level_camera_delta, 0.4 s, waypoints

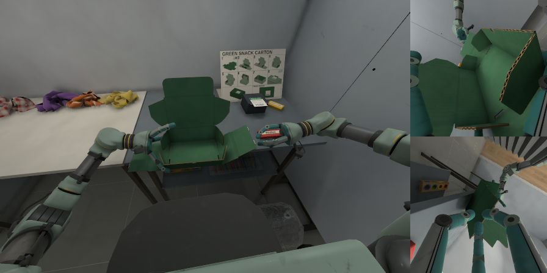R 233 425 382, -94 32 -8, -32 -95 -2, 17, tips 0 -17 147, 15 8 147, -15 8 146. L -130 433 368, 97 23 11, -2 49 -87, 142, tips 0 106 130, 91 -52 133, -93 -54 131. Base. Head -8 46. Camera 1304, 0 72 69, 100 0 0

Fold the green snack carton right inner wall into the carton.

R436506518501502518511t500492500i506504500m494503500 L499500500500500500500t500497501i497502501m502502502 B500500500
